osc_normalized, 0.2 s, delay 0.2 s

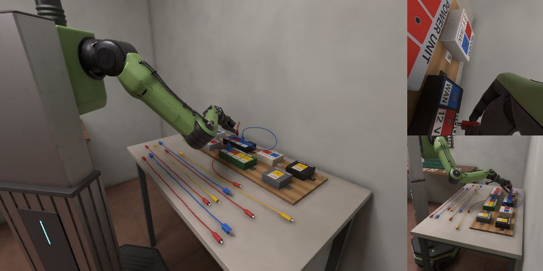R 517 -530 893, 15 -75 -64, 98 18 2, 1, tips 15 35 124, 17 57 125, 6 45 63, -10 38 58. Base. Camera -501 -531 1258, 92 17 -36, 17 -99 -2

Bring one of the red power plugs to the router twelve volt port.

[-0.005, 0.008, -0.020, 0.005, -0.023, 0.039, 1.00, 0.000, 0.000, 0.000, 0.000, 0.000, 0.000, 0.000, 0.000, 0.000, 0.000, 0.000, 0.000, 0.000, 0.000, 0.000]
